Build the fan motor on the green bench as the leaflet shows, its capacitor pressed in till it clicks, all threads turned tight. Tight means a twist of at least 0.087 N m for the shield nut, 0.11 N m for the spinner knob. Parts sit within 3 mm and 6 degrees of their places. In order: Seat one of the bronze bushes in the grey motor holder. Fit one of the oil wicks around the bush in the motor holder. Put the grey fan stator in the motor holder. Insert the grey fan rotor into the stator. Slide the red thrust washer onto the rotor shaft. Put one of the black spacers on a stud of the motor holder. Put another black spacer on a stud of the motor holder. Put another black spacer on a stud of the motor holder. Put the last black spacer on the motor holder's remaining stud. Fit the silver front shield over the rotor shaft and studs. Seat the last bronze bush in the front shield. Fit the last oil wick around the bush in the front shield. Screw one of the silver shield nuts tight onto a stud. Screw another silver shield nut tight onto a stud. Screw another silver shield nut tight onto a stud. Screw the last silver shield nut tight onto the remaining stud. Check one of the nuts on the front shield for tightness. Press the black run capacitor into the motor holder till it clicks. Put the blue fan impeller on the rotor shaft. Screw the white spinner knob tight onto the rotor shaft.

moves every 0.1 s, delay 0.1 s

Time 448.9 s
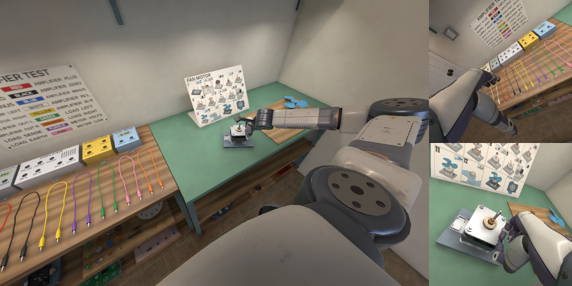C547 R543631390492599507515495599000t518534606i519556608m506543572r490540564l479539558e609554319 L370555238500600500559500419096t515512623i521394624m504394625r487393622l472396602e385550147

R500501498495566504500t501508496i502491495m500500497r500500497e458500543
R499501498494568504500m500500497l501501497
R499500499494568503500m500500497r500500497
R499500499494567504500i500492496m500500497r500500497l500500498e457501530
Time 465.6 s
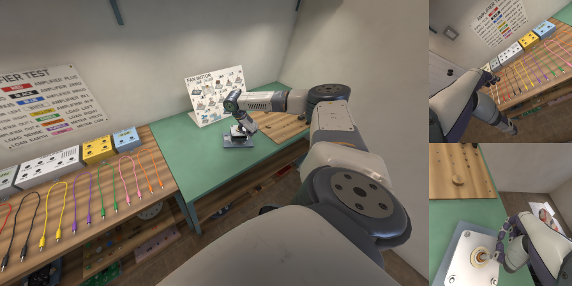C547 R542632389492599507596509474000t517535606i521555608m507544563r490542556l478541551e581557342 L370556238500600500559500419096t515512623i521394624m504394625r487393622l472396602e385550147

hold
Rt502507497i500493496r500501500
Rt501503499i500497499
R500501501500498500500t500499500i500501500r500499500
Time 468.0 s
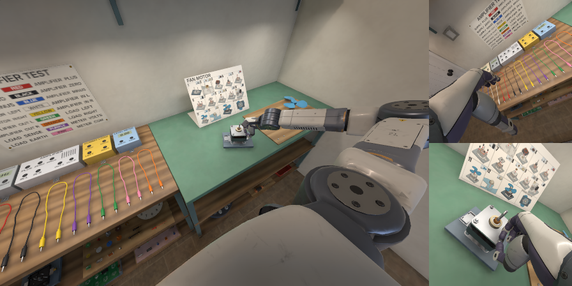C547 R542632390492599507476491597000t517535607i518557608m507543574r490541566l479539560e612553315 L370556238500600500559500419096t515512623i521394624m504394625r487393622l472396602e385550147

R500501501499507500500t500500499i500498499
R500501500499514501500t501505497i501496497m500500498r500500498l500500498
R500501499498527502500t501509495i501494495m500500497r500500497
R501501499497542503500m500500497l501500497
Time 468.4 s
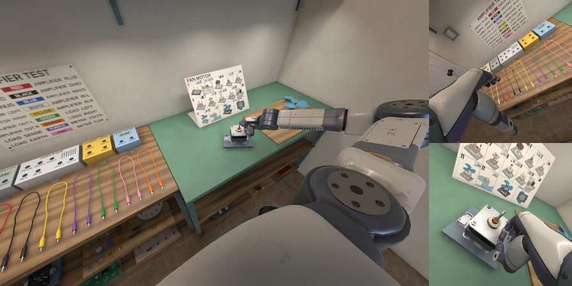C547 R543632390492599507487492599000t517535606i519555608m507543573r490541565l479539559e612554316 L370556238500600500559500419096t515512623i521394624m504394625r487393622l472396602e385550147

R500501499495555503500t501509496i502492496m500500497r500500497
R500501499495562504500m500500497r500500497l501501497e464501539 Le500501500
R500501499495565504500m500500497
R500500499495567504500m500500497r500500497l500500498
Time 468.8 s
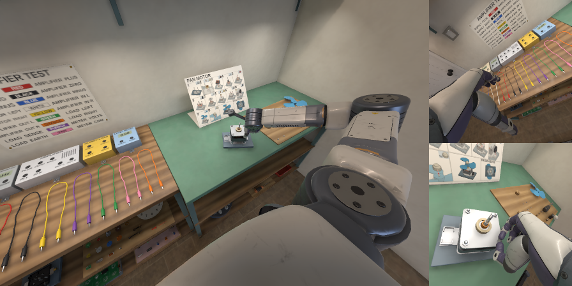C547 R543632390491599507554499584000t517535606i520555608m507543569r490541561l479540555e603555326 L370556238500600500559500419096t515512623i521394624m504394625r487393622l472396602e385551147

R499501499494568504500i500492495m500500497l500500498e455502535
R499501500494566504500m500500497r500501497l500500498e471500522 Le501498499
R498500500494561504500
R498500500495555503500m500501498r500501498l500501498e470504517
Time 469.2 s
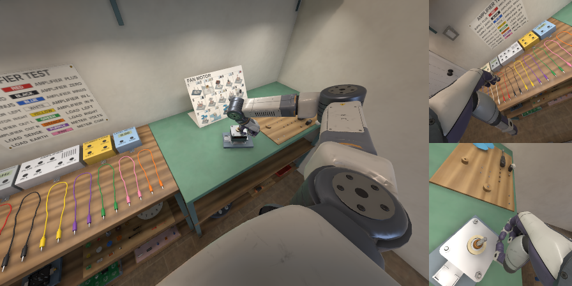C547 R543632389491599508599507513000t517535606i519555608m507543565r490541558l479540553e588556338 L370556238500600500559500419096t515512623i521394624m504394625r487393622l472396602e385551147

R499501500496536502500
Rm500501498r499501499
hold
hold
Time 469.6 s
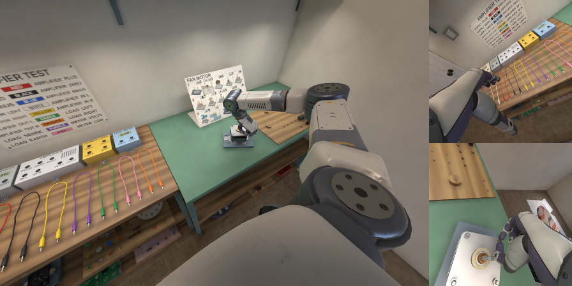C547 R543632389493599507596509472000t517535606i519555608m507544563r490542557l478541551e581556343 L370556238500600500559500419096t515512623i521394624m504394625r487393622l472396602e385550147

R500500501t501507497i501494497r500501499
R500500501500497500500t500502499i500498499r501500500
R501500501501482499500t500499500i500501500
R501500501503464498500t500496500i500503500r500499500
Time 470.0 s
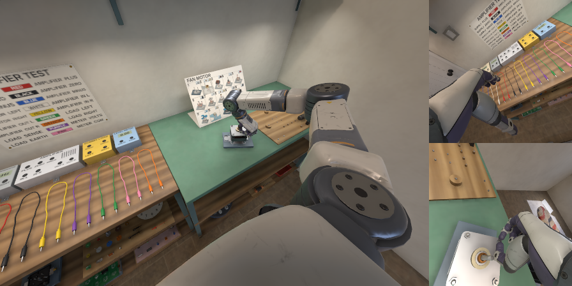C547 R542632389492599507596509475000t517535606i519555608m507544563r490542556l478541551e581556343 L370556238500600500559500419096t515512623i521394624m504394625r487393622l472396602e385550147

R502500501504447496500
R501499501505439496500
R501498501505435496500t500501500i499503500m500499504r500499502l500499502e539494474
R500499501505434496500m500499507r500499506l500499503
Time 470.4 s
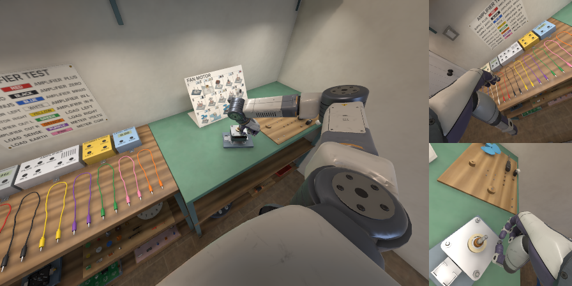C547 R543631390492599507591504542005t517531606i519558608m507544563r490541556l478541551e589555338 L370556238500600500559500419096t515512623i521394624m504394625r487393622l472396602e385550147

R500500502505434496500m500498507
R500502502506434496500m499500506l501499505
R500501501506437496500m499500505r500500502
R500501501505440497500r500500502l500499504
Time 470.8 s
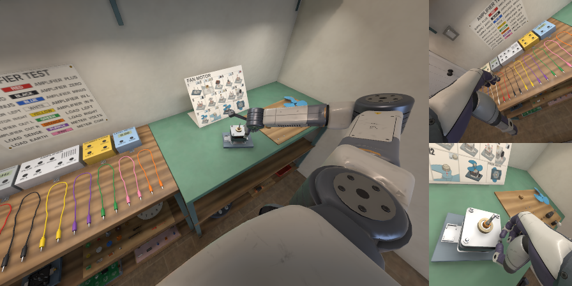C547 R543632390493600506528496596004t517533606i518561608m506543571r490540562l479539556e604554325 L370556238500600500559500419096t515512623i521394624m504394625r487393622l472396602e385550147

R500500502504458498500r500500502l500500502
R500499502503479500500m500501501r500500502
Rr500500502l500500501
R500500500500499501500
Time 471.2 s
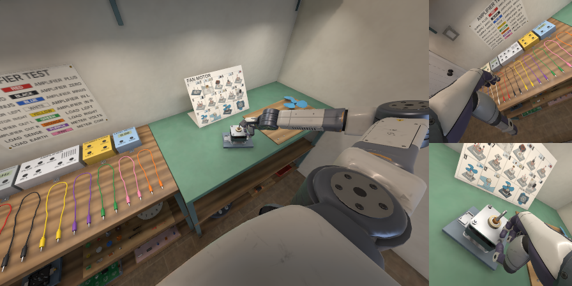C547 R542632391493599508480491598004t517533606i518561608m506543573r490540565l479539559e611554316 L370556238500600500559500419096t515512623i521394624m504394625r487393622l472396602e385550147

hold
hold
hold
Rt501505500i501494499
R500500500500501500500
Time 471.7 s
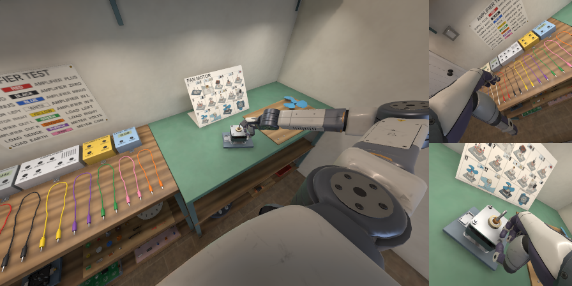C547 R542632391492599507480491598005t517533606i518561608m506543574r490540566l478539559e612554315 L370556238500600500559500419096t515512623i521394624m504394625r487393622l472396602e385550147

Rt500502500
R500500500500502500500t500498500i500495500
R500501501499506500500t500500499i500498499
R500501500499513501500t501503498i501497498m500500498r500500498l501500499
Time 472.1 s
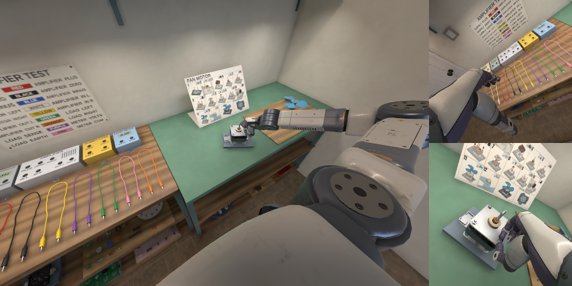C547 R543632391492599508481491598000t517534607i519556608m506544574r490540566l478539559e612554316 L370556238500600500559500419096t515512623i521394624m504394625r487393622l472396602e385550147

R500501499497527502500m500500497r500500497l501501498
R500501499497541503500t501505498i501497498m500500497l501500497
R500501499496553503500i500496498m500500497r500500497
R500501499495560504500t500505498i500495498m500500497r500500497l500500498e465501538
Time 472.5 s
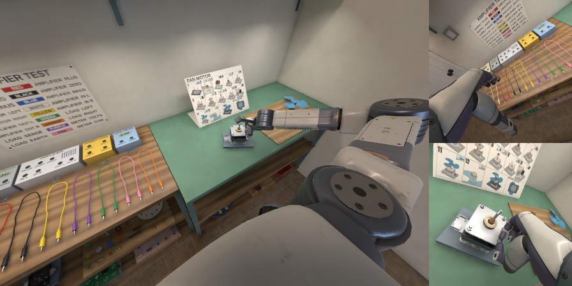C547 R543632390492599507512494599000t518535606i519556607m506544571r490540563l479540557e609554320 L370556238500600500559500419096t515512623i521394624m504394625r487393622l472396602e385550147

R500501499495564504500t501506498i501494498m500500497l500500498
R499501499494566504500t501507497i501494497m500500497r500501498l500501498
R499501499494566504500t501508496i501493496m500500497r500501498l500501498e456502534
R498501499494565504500
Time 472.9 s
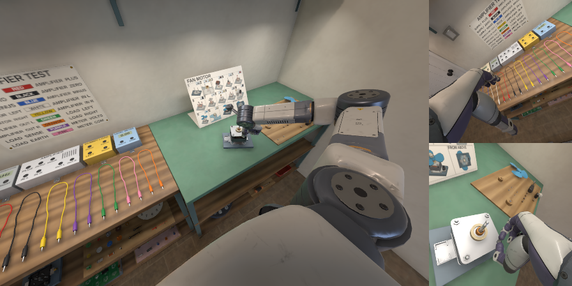C547 R543632390491599508580502560000t517534607i519555608m506544568r490540560l479539555e595556333 L370557238500600500559500419096t515512623i521394624m504394625r487393622l472396602e385550147

R498501500495561503500t501509496m500501498r499501498l500501498
R498501500495553503500
R499501501497534502500i502492496m500501498r500501498l500501498
R499501501
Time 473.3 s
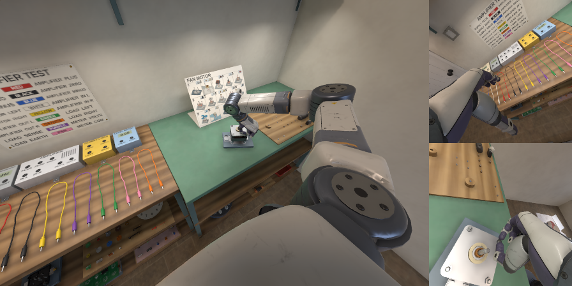C547 R543632389493599508599508486000t517535606i519555608m506545565r490542558l478541553e582556342 L370556238500600500559500419096t515512623i521394624m504394625r487393622l472396602e385550147

R500501501499503501500e497496502
Rm500500499r499501499e500496500
hold
R500501502500500500500
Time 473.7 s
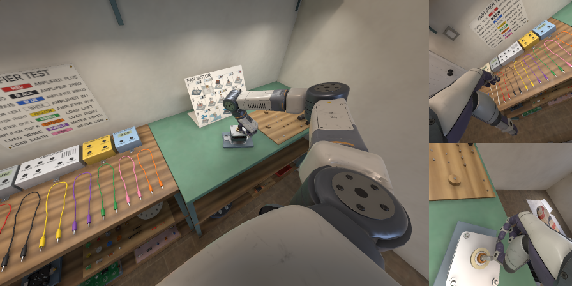C547 R542631389492599507596509472000t517535607i520555608m506545563r490542557l478541552e580556343 L370556238500600500559500419096t515512623i521394624m504394625r487393622l472396602e385550147

hold
Rt501505498i500496498
Rt501500500i500499500
R500501502501489500500t500498500i500502500
R501501502502472499500t500496500i500504500
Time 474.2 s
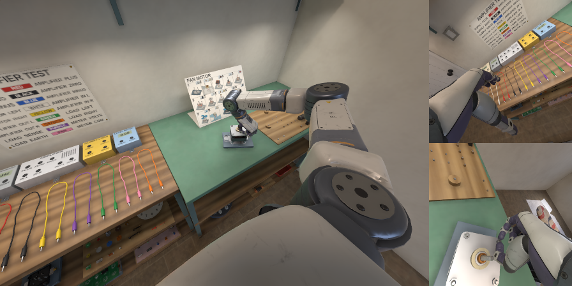C547 R542632389493599507596509473000t517535607i520555608m506545563r489543556l478542552e580556343 L370556238500600500559500419096t515512623i521394624m504394625r487393622l472396602e385550147

R502500502503453497500
R502499501505441496500t500498500i500504500m500500501r500499501l500500501
R501498501505434496500t500501500i499502500m500499505r501498503
R500498501506432496500t500502500m500500506r500499503l501498505
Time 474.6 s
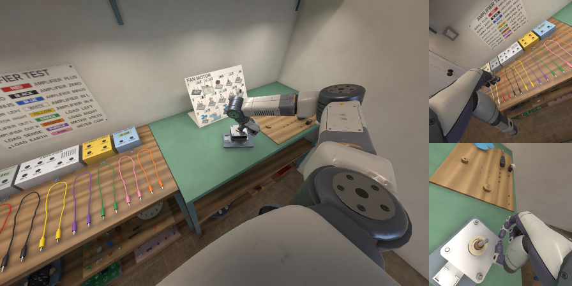C547 R543632390492599507594505533006t517531607i520560608m506545563r490542557l478542552e588555339 L370556238500600500559500419096t515512623i521394624m504394625r487393622l472396602e385550147

R500499501506432495500i498500500m500500506r500499507l500499504
R500501501506432495500m500500506
R500502501505435496500m500499505l500500502
R500501501505441497500m500500502r500500502
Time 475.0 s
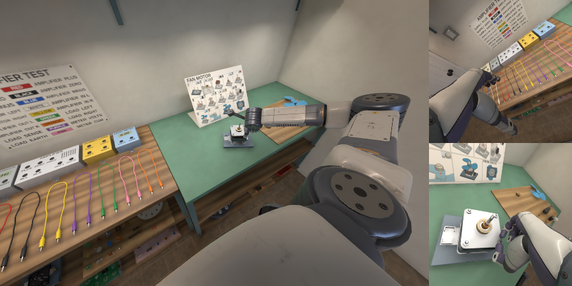C547 R542632390493600507534496594004t517533607i518560608m506544571r490541564l478540556e603555326 L370556238500600500559500419096t515512623i521394624m504394625r487393622l472396602e385550147

R500501501504448498500m500500502r500500502l501500502
R500500502503464499500
R500499502502483500500l500500501
Rl500499501
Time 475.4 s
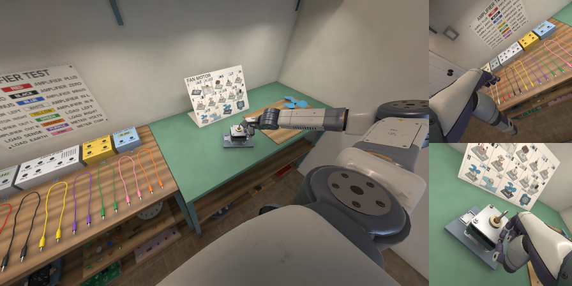C547 R542632390493600507475492596004t517533607i518560608m506544574r490541566l478540558e612554316 L370556238500600500559500419096t515512623i521394624m504394625r487393622l472396602e385550147

R500500500
hold
Rt500505500i501495500l501500501
hold
Rt500500499i501494500
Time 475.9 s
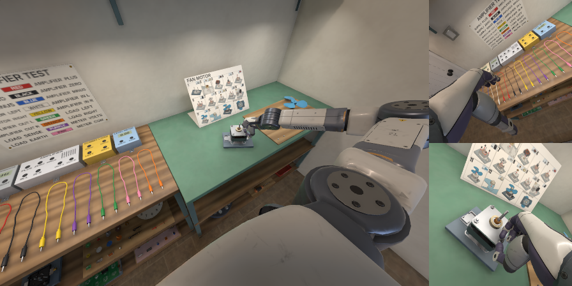C547 R542632391492599507474491596002t517534607i518558608m506544574r490541566l478539559e612553315 L370556238500600500559500419096t515512623i521394624m504394625r487393622l472396602e385550147

Rt500498499i500494499
R500501501500502500500t500501498i500497498
R500501500499508501500t501506497i501495496m500500497r500500497l500500498
R501501499499518501500t501510496i501494495
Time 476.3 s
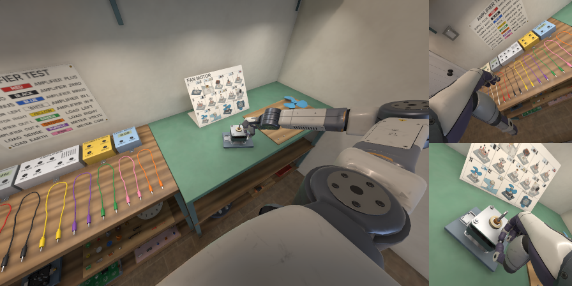C547 R542632391492599507475491596001t517534606i519555608m506544574r490541566l479539560e612553315 L370556238500600500559500419096t515512623i521394624m504394625r487393622l472396602e385550147

R501500499497533502500m500500497r500500497l501500497
R501501499496547503500i502491495m500500497r500500497l501501497
R500501499495558504500m500500497r500500497
R500501499495564504500m500500497l500500498
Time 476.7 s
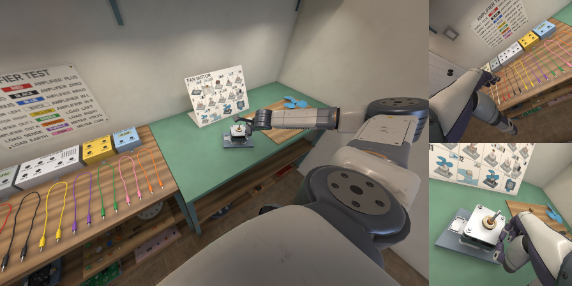C547 R543632390492599507521495598000t518535606i519555608m506544570r490541562l479540556e609554320 L370556238500600500559500419096t515512623i521394624m504394625r487393622l472396602e385550147

R500501499495566504500m500500497r500500497l500500498
R499501499494567504500e457504537
R499501499494567504500m500500497r500501497l500501498
R498501499494566504500
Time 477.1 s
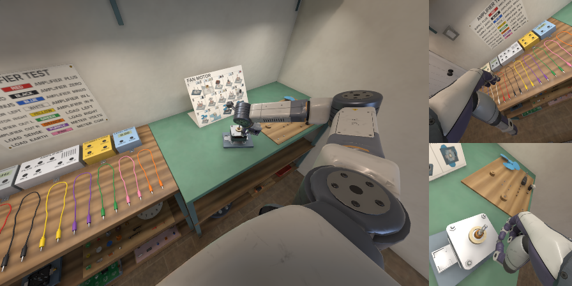C547 R543632390491599508588504548000t517535606i520555608m506544566r490541559l479540554e595557333 L370556238500600500559500419096t515512623i521394624m504394625r487393622l472396602e385550147

R498501500495561504500m500500497r500501498l500501498
R498501500495550503500
R499501501497529502500
R500501501498512501500m500501499r500501499l500501499
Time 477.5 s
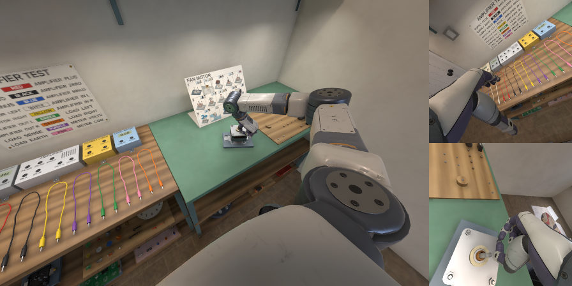C547 R542632389493599508597509477000t517535606i520555608m507544563r490541557l478541552e583559341 L370556238500600500559500419096t515512623i521394624m504394625r487393622l472396602e385550147

R500501501
hold
Rt502508497i501493496r500501499
Rt500503498i500497498
R500501501500498500500t500499500i500501500r500499500
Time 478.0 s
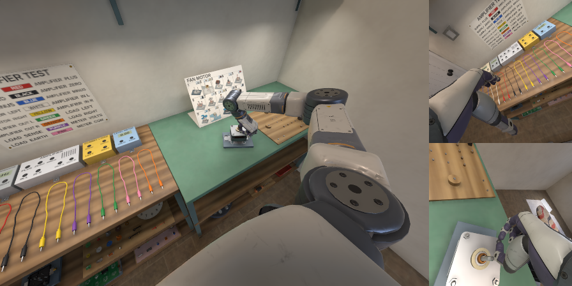C547 R542632389493599507596509472000t517535606i520555608m506545563r490543556l478542551e581560342 L370556238500600500559500419096t515512623i521394624m504394625r487393622l472396602e385550147

R501500502501484499500t500497500i500503500r500499501e505494498
R501500502503466498500t500496500i500504500
R501499501504449497500t500497501i500503500
R501499500505439496500t500501500i499503500m500499504r500499502l501498502
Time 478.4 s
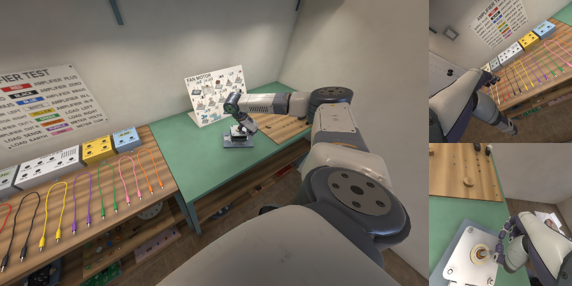C547 R543632389493599507600508499005t517531606i519558608m506545563r490542557l478542551e583558341 L370556238500600500559500419096t515512623i521394624m504394625r487393622l472396602e385550147

R501498501505434496500m500499506r500497503l500499502
R501499501505433496500r500499506l500499504
R500500502505432496500m500500506l500499503
R500501502506432496500m500500506r500500503l501497504
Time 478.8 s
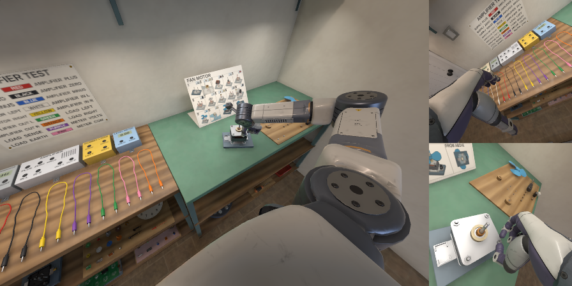C547 R543631390492599506567500574004t517533606i519560608m506544568r490540561l478541554e597556332 L370556238500600500559500419096t515512623i521394624m504394625r487393622l472396602e385550147

R500501501506436496500r500500502l501498503
R500501500505439497500r500500502l501499504
R500500501505452498500
R500499502503472499500r500500502
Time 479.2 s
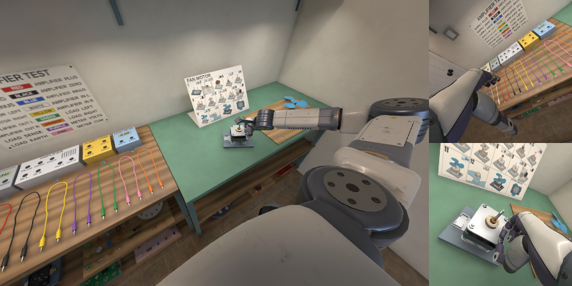C547 R542632390493600506490493599004t517533606i519561608m506544574r490540564l479539558e610554319 L370556238500600500559500419096t515512623i521394624m504394625r487393622l472396602e385550147

R500499502
hold
hold
Rt500505500i500495500m500500501
hold
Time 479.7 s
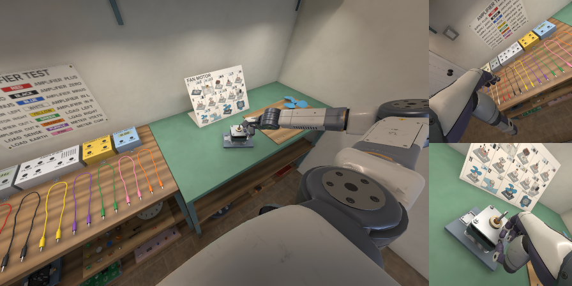C547 R542632391493599507475491596004t517533606i519561608m506544574r490540566l479539559e612553315 L370556238500600500559500419096t515512623i521394624m504394625r487393622l472396602e385550147

Rt500502500i500495500
R500501500500502500500t501498500i501494500
R500501501500507501500t501500499i501498499
R500501500499514501500t501503498i501496497m500500498r500500499l500501499
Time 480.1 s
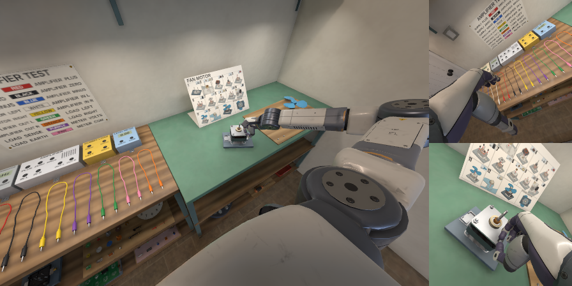C547 R542632391493599507476491597000t517535607i519556609m507544574r490540566l479539559e612553316 L370556238500600500559500419096t515512623i521394624m504394625r487393622l472396602e385550147

R501501499497528502500i500498497m500500497r500500497l500500498
R500501499496542503500t500505498i500496498l500500497
R500501499496555504500t500505498i501495498m500500497r500500497l500500497
R500501499495562504500t500506498i501494498m500500497r500500497e467506537
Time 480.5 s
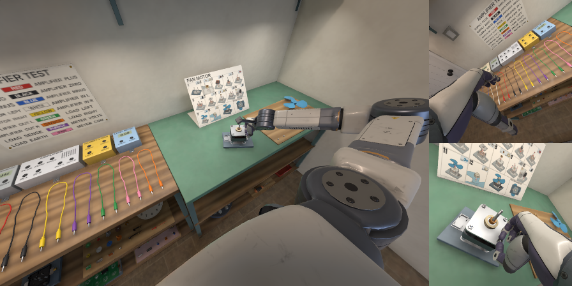C547 R543632390492599507508494599000t518535606i519555608m507544572r491540563l479539558e609554319 L370556238500600500559500419096t515512623i521394624m504394625r487393622l472396602e385550147

R500501499495565504500i501494497m500500497l500501498
R500501499494567504500t501507497i501493496m500500497r499501498l500501498e456503539
R499501499494567503500
R499501499494566504500t501509496i501492496m500500497r500501498l500501498
